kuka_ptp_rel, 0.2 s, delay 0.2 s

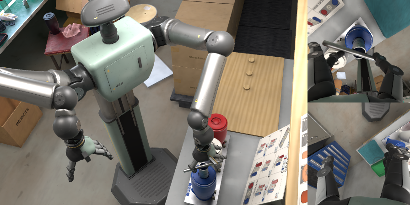R joints -2 135 23 124 -74 46 51, 383 -351 1367, -1 0 -100, 0 100 0, 126, tips 0 -75 145, 23 74 147, 0 74 147, -23 74 147. L joints 111 7 -129 92 -54 19 -105, 538 42 1087, -1 0 -100, -15 -99 0, 72, tips 0 46 145, 23 -96 135, 0 -44 146, -23 -103 129. Torso joints 922. Base. Camera 1007 -408 2300, -56 32 -76, 61 78 -12

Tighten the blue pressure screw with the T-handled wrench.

L: PTP_REL {A1 -1.53, A2 0.58, A3 1.36, A4 -0.47, A5 -1.39, A6 -1.29, A7 7.75}
L: GRIP(69.8)
